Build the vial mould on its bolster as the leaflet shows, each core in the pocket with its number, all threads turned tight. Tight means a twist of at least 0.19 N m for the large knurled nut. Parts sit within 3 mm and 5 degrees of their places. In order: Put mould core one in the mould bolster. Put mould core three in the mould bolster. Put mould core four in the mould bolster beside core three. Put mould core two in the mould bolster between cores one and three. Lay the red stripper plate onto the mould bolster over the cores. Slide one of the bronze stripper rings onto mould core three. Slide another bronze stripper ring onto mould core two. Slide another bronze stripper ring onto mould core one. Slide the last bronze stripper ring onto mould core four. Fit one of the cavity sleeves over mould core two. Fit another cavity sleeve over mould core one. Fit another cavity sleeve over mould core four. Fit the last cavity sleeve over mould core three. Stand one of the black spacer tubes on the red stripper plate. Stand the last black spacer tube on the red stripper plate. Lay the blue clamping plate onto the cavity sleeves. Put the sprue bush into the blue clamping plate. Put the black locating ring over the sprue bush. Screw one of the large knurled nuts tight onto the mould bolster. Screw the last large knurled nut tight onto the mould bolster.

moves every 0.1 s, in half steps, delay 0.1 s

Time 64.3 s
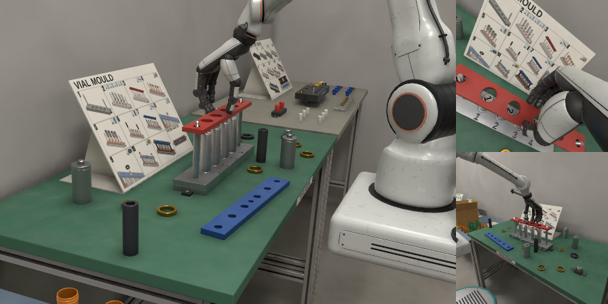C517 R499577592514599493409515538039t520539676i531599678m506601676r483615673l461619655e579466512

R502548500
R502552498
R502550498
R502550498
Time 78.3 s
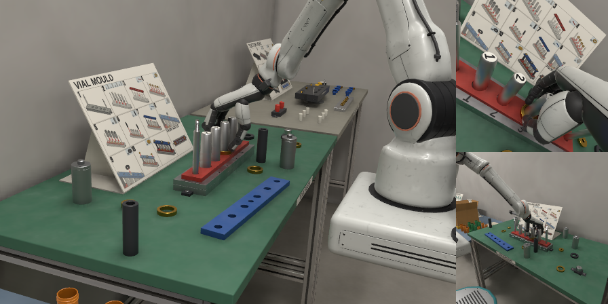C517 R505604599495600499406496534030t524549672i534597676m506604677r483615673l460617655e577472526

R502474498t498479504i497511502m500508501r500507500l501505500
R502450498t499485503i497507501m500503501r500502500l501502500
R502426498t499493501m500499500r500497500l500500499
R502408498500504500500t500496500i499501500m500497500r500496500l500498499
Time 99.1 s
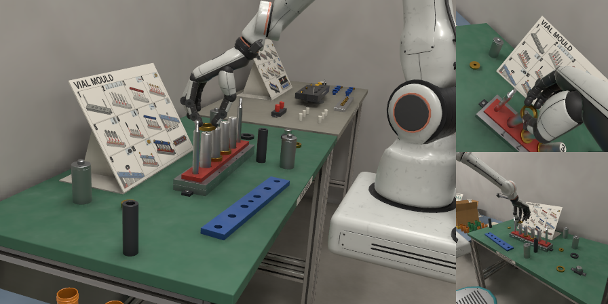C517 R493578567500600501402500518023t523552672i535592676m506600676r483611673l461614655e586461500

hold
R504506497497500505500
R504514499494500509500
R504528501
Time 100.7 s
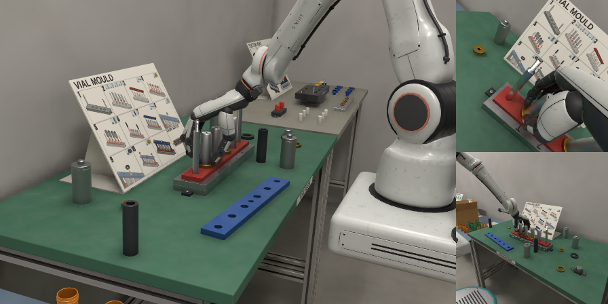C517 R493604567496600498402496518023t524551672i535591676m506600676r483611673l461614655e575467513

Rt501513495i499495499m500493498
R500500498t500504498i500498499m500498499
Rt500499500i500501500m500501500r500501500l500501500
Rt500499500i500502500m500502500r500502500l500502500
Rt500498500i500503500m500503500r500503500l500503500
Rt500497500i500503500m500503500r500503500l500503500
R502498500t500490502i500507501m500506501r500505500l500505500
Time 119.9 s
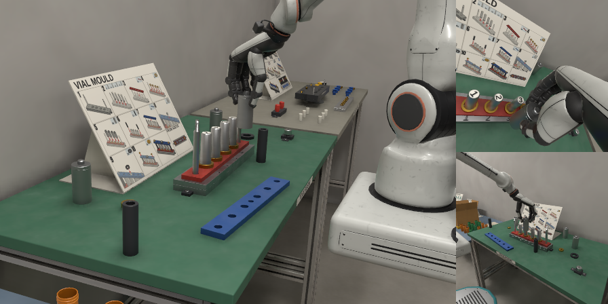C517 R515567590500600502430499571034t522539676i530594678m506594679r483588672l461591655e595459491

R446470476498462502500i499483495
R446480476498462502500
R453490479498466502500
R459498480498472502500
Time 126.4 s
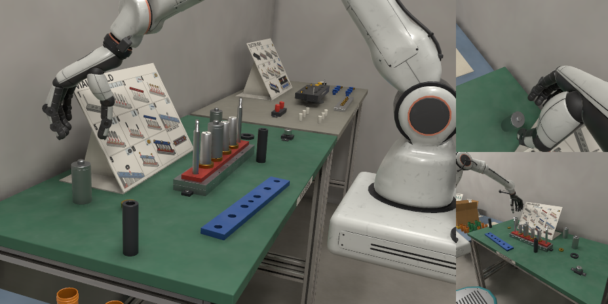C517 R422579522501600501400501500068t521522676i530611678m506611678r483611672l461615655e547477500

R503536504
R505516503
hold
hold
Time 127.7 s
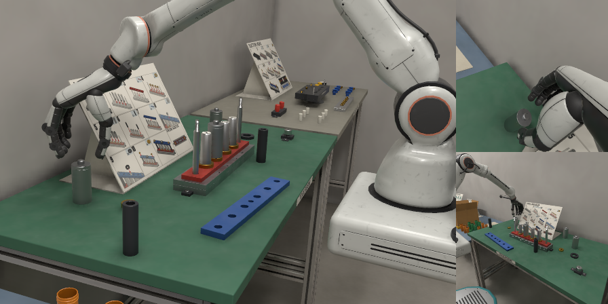C517 R421589523499600501400499500063t521524676i530609678m506609678r483610673l461612655e544480502

R502542500498500502500t500509500i500487500m500488500r500488500l500487500
R504534499t500508500i500494500m500494500r500495500l500495500
R504524501t500507500i500499499m500499500r500495500l500496500
R502512502500500500500t501510498i500492498m500497499r500495500l500497500
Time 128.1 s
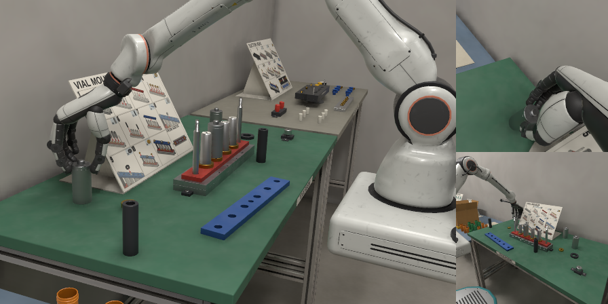C517 R421598523499600500400499500037t522537677i530595679m506595678r483595673l461596655e541483503

Rt502523492i499483495m500492497
Rt503534487i499477493m501489495
Ri499479493m501490496
Rt502535488i499477493m501488496r500498500l500497500
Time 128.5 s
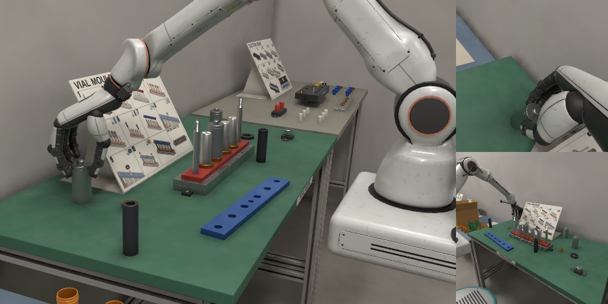C517 R421600523499600500400499500034t522539676i530594678m505595677r483590673l461593655e540483503

hold
hold
R502494502t503535488
R502476502
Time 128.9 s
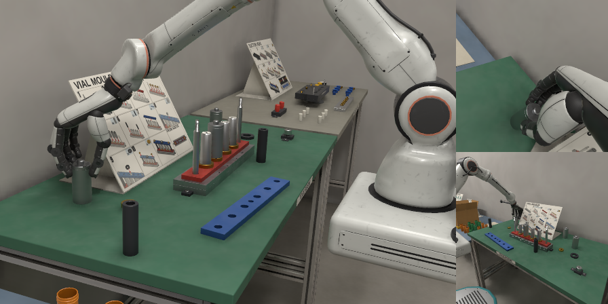C517 R421600523499600500400499500034t522539676i530593678m506595677r483588673l461590655e540483503

R502452500
R500420500
R502400500t503533489i499478494m500488496
R505390503t503532490i499479494
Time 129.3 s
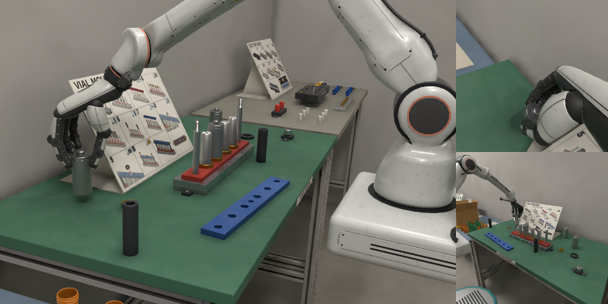C517 R421592523499600500400499500034t522539676i530593678m506595678r483588673l461590655e543480502

R512392508t503531490
R535404524t503529491i498481494m501489496
R561426539t503527492
R579446549t503526492i499482495m501490497
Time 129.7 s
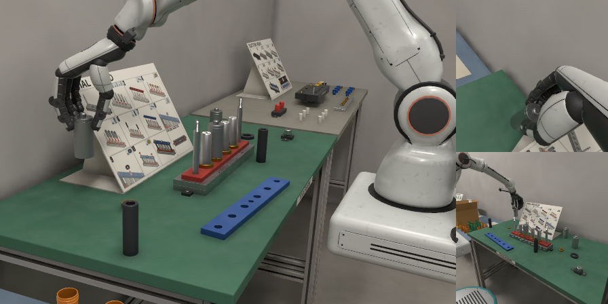C517 R425570525498600500400498500034t521539676i530593678m506595678r483588673l461590655e552474500

R586458554t503525493m500490497
R591468555i499483495
R591468557
R588466554
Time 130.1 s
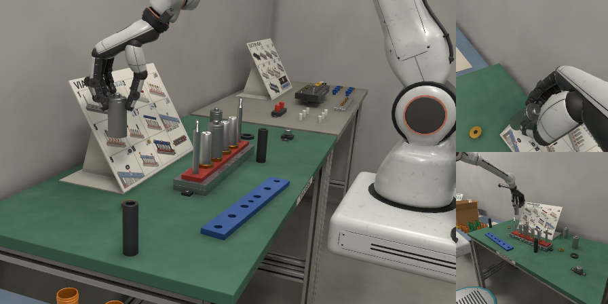C517 R442562536498600500400498500034t522538676i531593678m505595678r483588673l461590655e566467500

R588466554
R591466555
R591466557
R591468557
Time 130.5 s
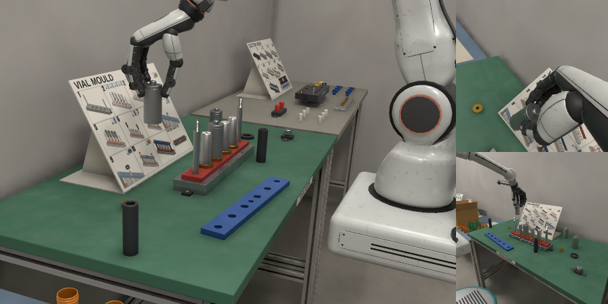C517 R461555548498600500400498500034t522538676i530593678m505594678r483588673l461590655e579462499

R588474554
R586500552
R581528549
R565546538
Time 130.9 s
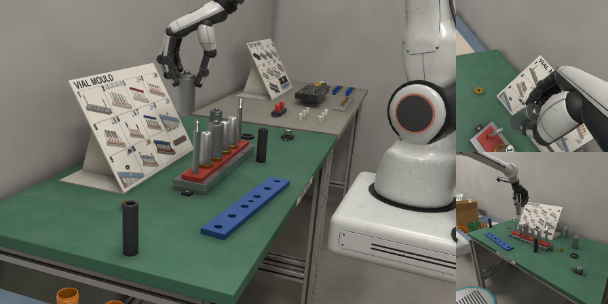C517 R480551560498600500400498500034t522538676i530593678m505594678r483588673l461590655e587461496

R546548527
R530542516
R516530509
R509512502
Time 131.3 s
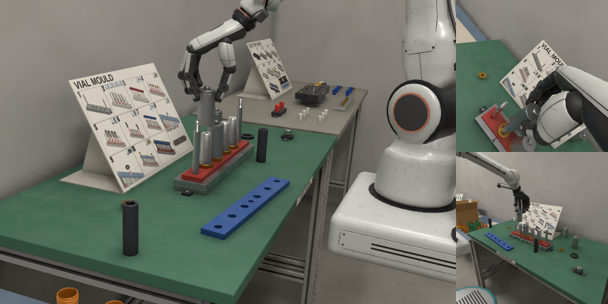C517 R491562567498600500400498500034t522538676i530593678m505594678r483588673l461590655e587461499

hold
R502494500
hold
hold
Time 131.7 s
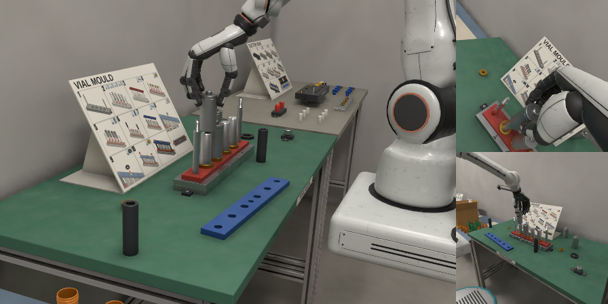C517 R492564567499600500400499500034t522538676i530593678m505594678r483588673l461590655e587461499

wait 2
R502494498
hold
R502496498
R502496498
hold
R502498500
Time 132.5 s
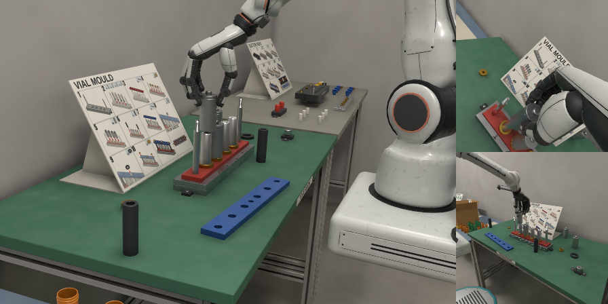C517 R492564567499600500400499500034t522538676i530593678m505594678r483588673l461590655e587461499

R500504500501500504500
R500516498
R502532498
R502544498
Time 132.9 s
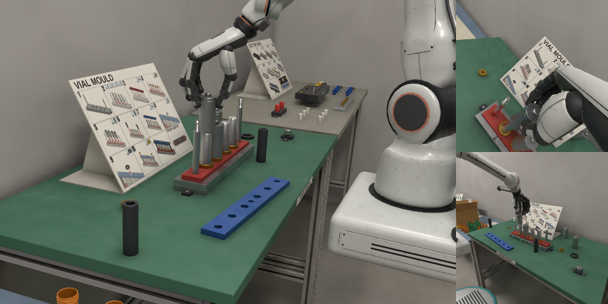C517 R491566567498600501400498500034t522538676i530593678m505594678r483588673l461590655e587461500

R502550500
R502550500
R504554499
R502546500
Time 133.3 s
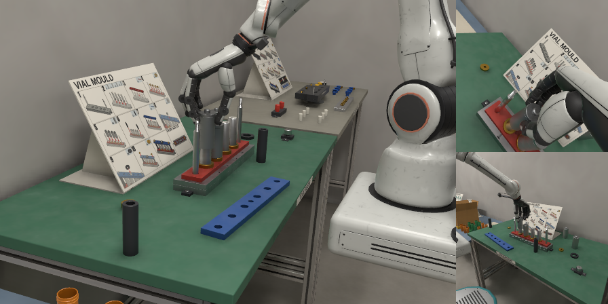C517 R491578567498600500400498500034t522538676i530593678m505594678r483588673l461590655e583462504

R502536500
R502522498
hold
hold
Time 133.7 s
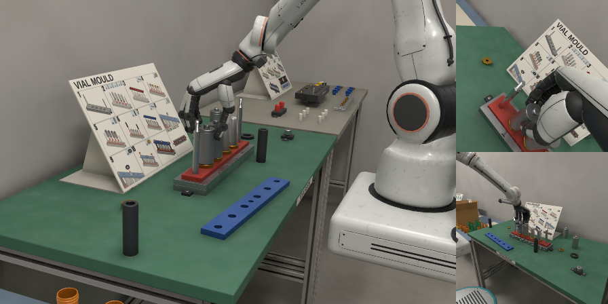C517 R491587567498600500400498500034t522538676i530593678m505594678r483588673l461590655e580464508

hold
R502500500t501520494i499487496m501493497
Rt500507499i500496499m500497499
Rt500499500i500501500m500501500r500501500
Rt500499500i500501500m500501500r500502500l500502500
Rt500499500i500502500m500502500r500503500l500503500
Rt500498500i500502500m500502500r500503500l500503500
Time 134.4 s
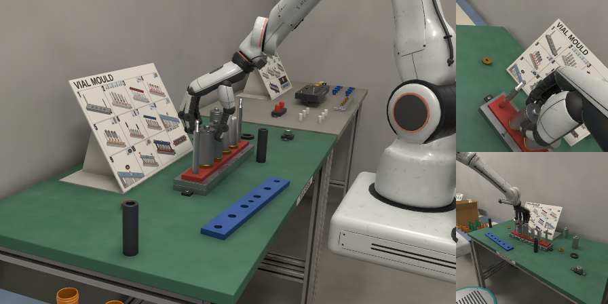C517 R491587567498600501400498500038t522536676i530595679m505596678r483589673l461591655e580464508

Rt500495500i500507500m500505500r500507500l500507500
Rt500491500i500510500m500508500r500514500l500516500
Rt500494500r500513500
Ri499503499
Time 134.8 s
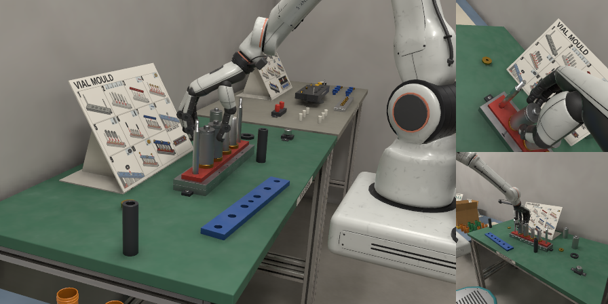C517 R491587567498600501400498500053t522529676i530604679m505603678r483601673l461604655e580464508

hold
hold
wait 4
R502494498
R502478498
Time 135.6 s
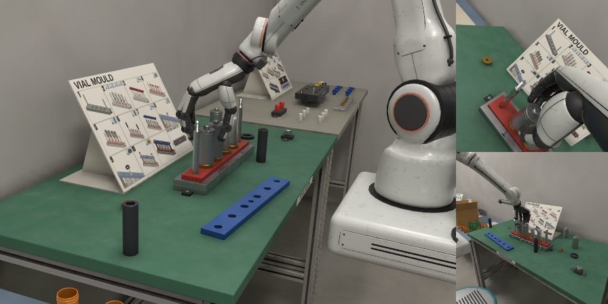C517 R491587567498600500400498500056t522528676i529605678m505605678r483606673l461608655e580464508

R502458498
R502436500
R502426500
R502426500
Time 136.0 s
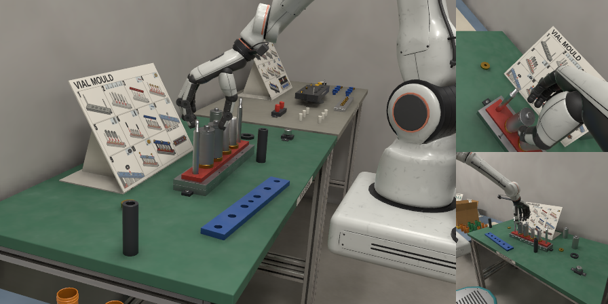C517 R491577567497600501400497500056t522528676i529605678m505605678r483606673l461609655e583463504

R502438500
R500454500
R500468500
R502484500
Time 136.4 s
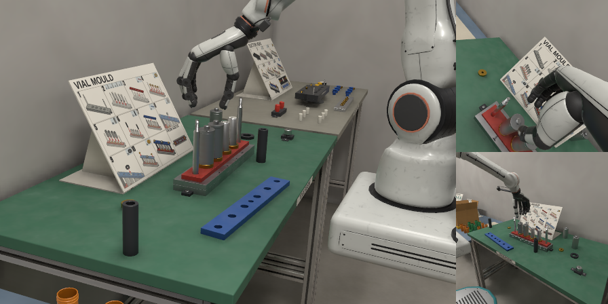C517 R491565567497600501400497500056t522528676i529605678m505605678r483606673l461609655e587461499

hold
hold
hold
B500498500
B499490500
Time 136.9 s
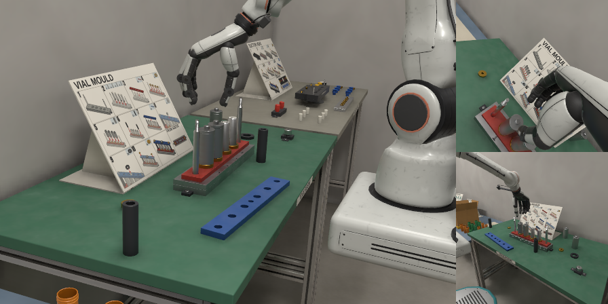C517 R491564567498600500400498500056t522528676i529605678m505605678r483606673l461609655e587461499

B498480500
B497470500
B497460500
B496452500
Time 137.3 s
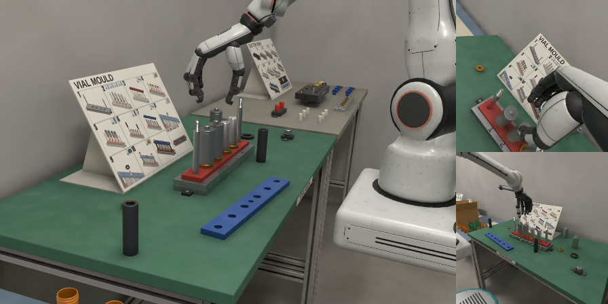C517 R496564575498600501400498500056t522528676i529605678m505605678r483606673l461609655e591461506

B495444500
B495440500
B495436501
B495434501
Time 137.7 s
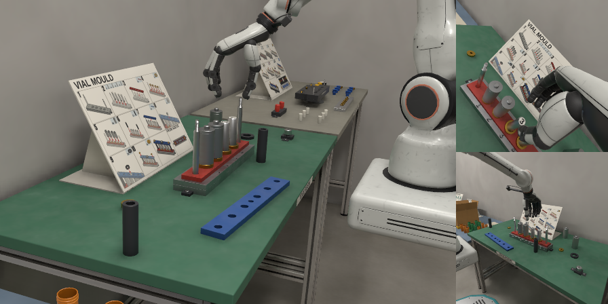C517 R508564597498600501400498500056t522528676i529605678m505605678r483606673l461609655e603461526

B494433500
B494434500
B495438500
B495441500
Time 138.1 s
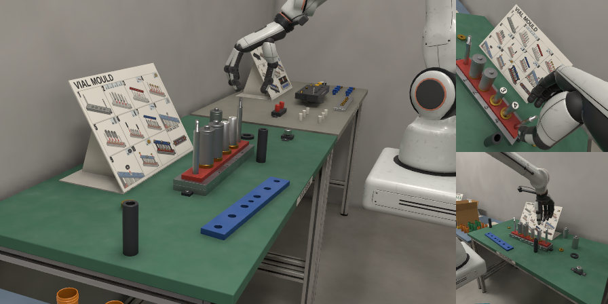C517 R522564622497600500400497500056t522528676i529605678m505605678r483606673l461609655e617461551

B496448500
B496455500
B497465500
B498475500
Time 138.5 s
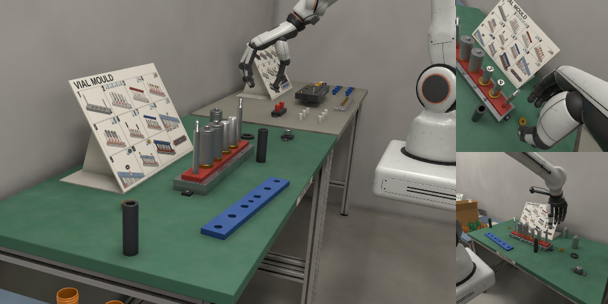C517 R533564642497600500400497500056t522528676i529605678m505605678r483606673l461609655e628461572

B499485500
hold
hold
hold
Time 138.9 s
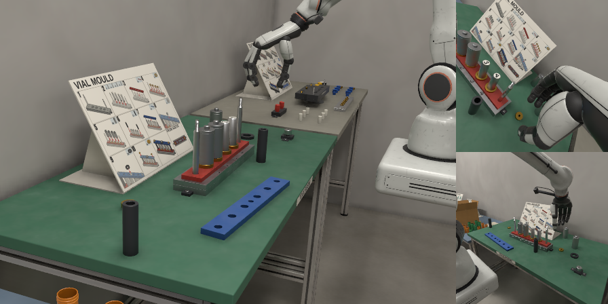C517 R536564646497600500400497500056t522528676i529605678m505605678r483606673l461609655e632461578

hold
hold
R486506513t500496500i500504500m500504499r500504500l500504500
R469516527t500494500i500506500m500506499r500506500l500506500
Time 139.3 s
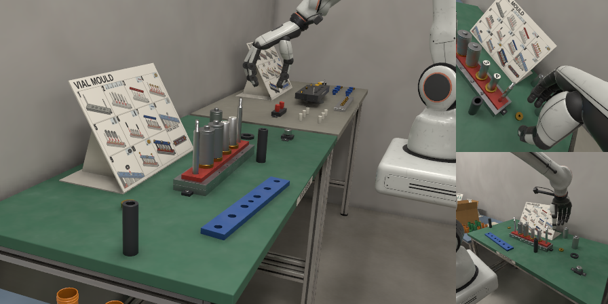C517 R535564646497600501400497500056t522528676i529605678m505605678r483606673l461609655e632461578

R451526542m500505500
R439532553500500500500
R434534558
R433534560
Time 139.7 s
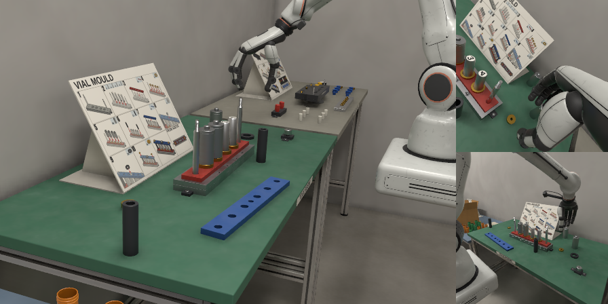C517 R524570656499600500400499500068t521522676i529611678m505611678r483612673l461614655e622465589

R433534560502502502500
R431536561
R432534559502500502500
R434534558
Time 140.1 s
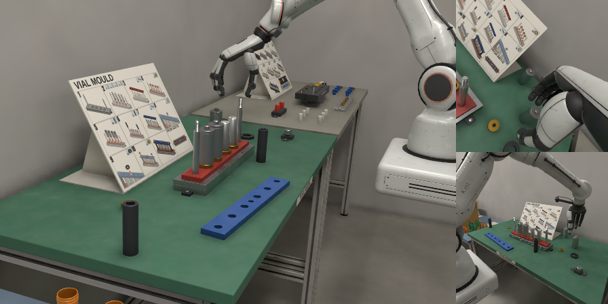C517 R509578670500600499400500500068t521522676i529611678m505611678r483612673l461614655e609475603

R444534548
R456532537
R474526524503502504500
R486522513
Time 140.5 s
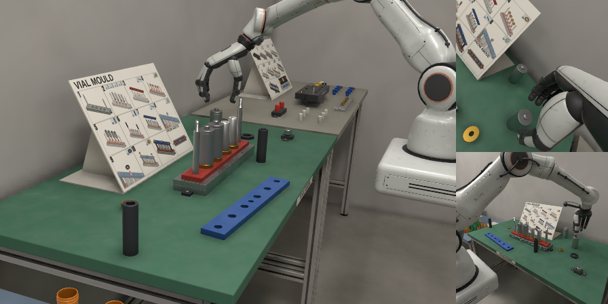C517 R497585680500600499400500500068t521522676i529611678m505611678r483612673l461614655e598488613

R495512505
hold
hold
R502516498t500504500i500498500m500497500r500497500l500496500
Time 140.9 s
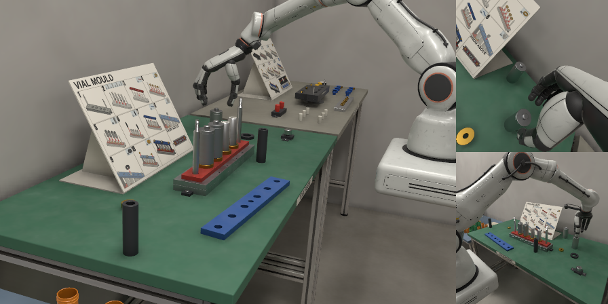C517 R496588681499600500400499500068t521522676i529611678m505611678r483612673l461614655e597491614

R502534498t500510500i500492500m500491500r500492500l500490500
R502544498t500513500i500489500m500488500r500488500l500486500
R502544500t500511500i500489500m500488500r500488500l500487500
R502534498502500502500t500509500i500489500m500488500r500488500l501494500
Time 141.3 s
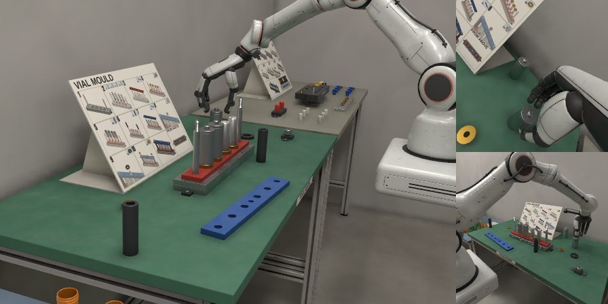C517 R496596681499600500400499500046t522534676i529601678m505600678r483601673l460602655e595493616

R502524498t500508500i500490500m500495500r500495500l501495500
R502510498t500503499i500499500m501499499r500497500l500498500
Rt501518494i500494497m501496497
Rt503532489i500486495m501491496
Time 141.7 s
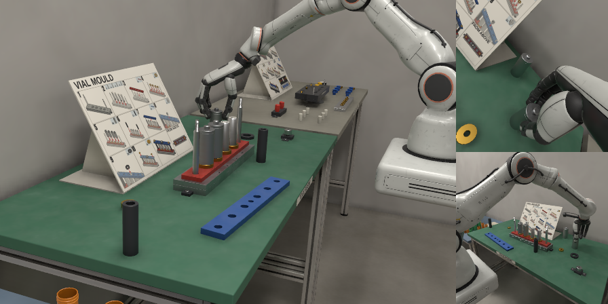C517 R496600681499600501400499500037t522538676i530596678m506596678r483593673l461595655e595494616

R502500500
Rt501525493i499486497m500489497r500499500l500499500
Rt501524493r500498500l500498500
Rt502528491i499484496m500488497
R500496498t502532489i499482495m501488496
R498480490t502534488m501487496
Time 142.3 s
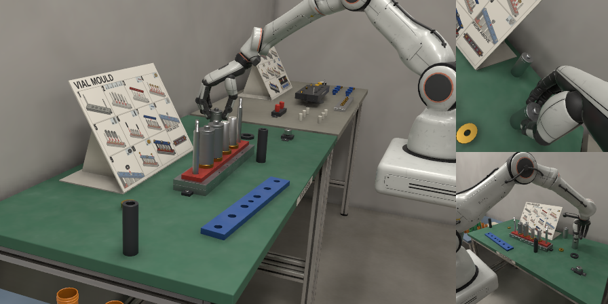C517 R496600681499600501400499500034t522540676i530595677m505596678r483591673l461594655e595494616

R496462478t502531489i499483495m501488496
R493442456500500500500t502532489i499482495
R491436433t503533488i499481494m500486495
R489436416
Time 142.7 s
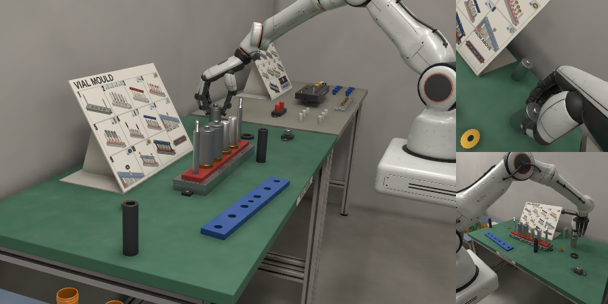C517 R495594676499600501400499500034t522541675i530595678m506596678r483591673l461594655e596490613

R492440412
R500442406
R506444407
R512444408
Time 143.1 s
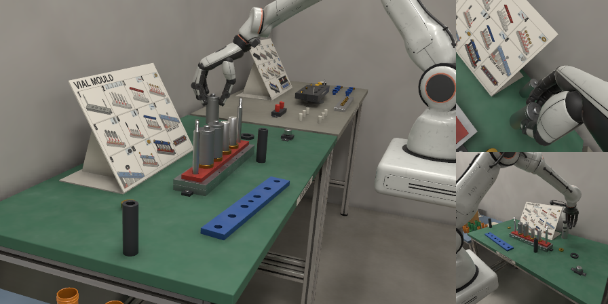C517 R493582657498600501400498501034t522541675i530596678m505596678r483591673l461594655e601478600

R517444411
R523444412
R531444412
R536448417
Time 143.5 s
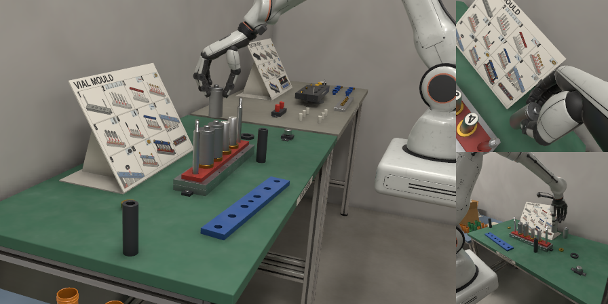C517 R497571637498600502400498501034t522541675i530596678m505596678r483591673l461594655e610468587

R541452418
R543468428
R539486441t502532489
R529502460
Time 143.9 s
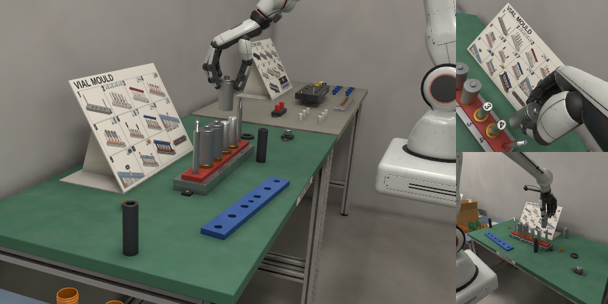C517 R505562620498600502400498501034t522541675i530596678m505596678r483591673l461594655e623462576

R518510476
R510508490
hold
hold
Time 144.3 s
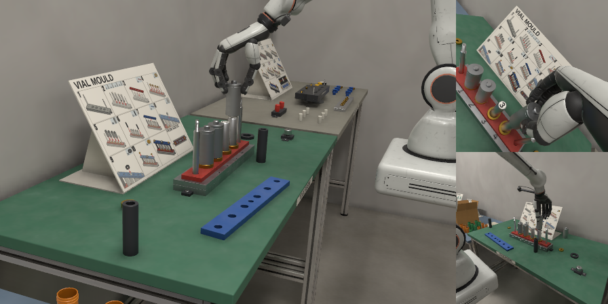C517 R509564613499600501400499500034t522541675i530595678m505596678r483591673l461594655e627461573

hold
R504500501500500502500
R504510501503500504500
R504526501503500504500
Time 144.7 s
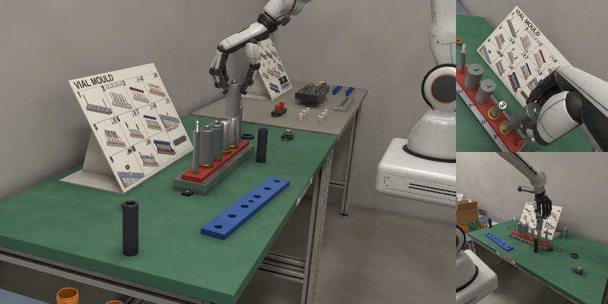C517 R509565614498600501400498500034t522541675i530595678m505596678r483591673l461594655e627461573

R504540499
R504548499
R502550500
R502552500
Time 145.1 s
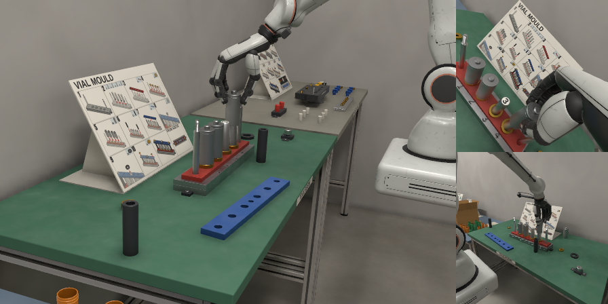C517 R509573614497600502400497500034t522541675i530595678m505596678r483591673l461594655e625462575

R502550500
R504542499
R504528499
R504512499
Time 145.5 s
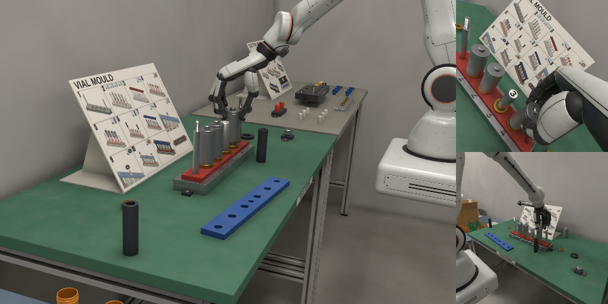C517 R509585614497600502400497500034t522541675i530595678m505596678r483591673l461594655e619463578

hold
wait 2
R502500502t500517496i500490498m501493498
Rt499500500i500499500m500499500
Rt500499500i500501500m500501500r500501500l500501500
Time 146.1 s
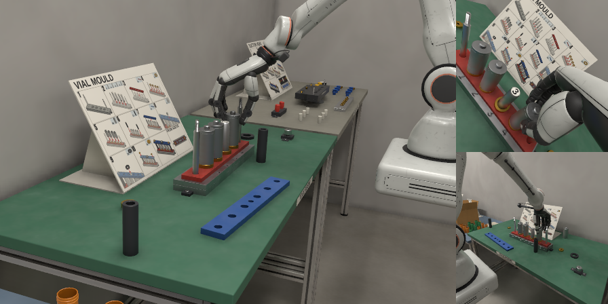C517 R509587614497600502400497500035t522540676i530596678m505596678r483591673l461594655e618464578

Rt500499500i500502500m500502500r500502500l500502500
Rt500499500i500502500m500502500r500503500l500503500
Rt500498500i500502500m500503500r500503500l500503500
Rt500490500i500508500m500507500r500513500l500513500
Rt499485500i500514500m500512499r500514500l500516500
